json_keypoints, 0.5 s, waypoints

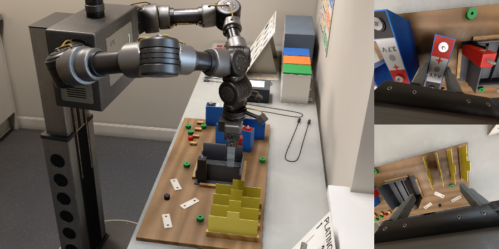R 581 -220 241, 0 0 -100, 10 -100 0, 110. L 514 186 109, 0 0 -100, -21 -98 0, 40. Base. Camera 798 -1446 1009, -25 84 -48, 96 28 -1
{"right": {"points": [580.6, -220.1, 360.7, 574.5, -155.7, 240.5, 586.9, -285.1, 240.9]}, "left": {"points": [514.1, 186.1, 229.3, 507.6, 156.8, 109.3, 520.0, 215.2, 109.2]}, "base": [0.0, 0.0, 0.000]}

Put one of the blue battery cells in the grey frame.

{"right": {"points": [580.7, -220.6, 360.8, 574.0, -155.9, 240.8, 586.6, -285.3, 240.8]}, "left": {"points": [512.6, 184.3, 252.8, 511.0, 174.7, 132.8, 515.0, 194.3, 132.8]}}
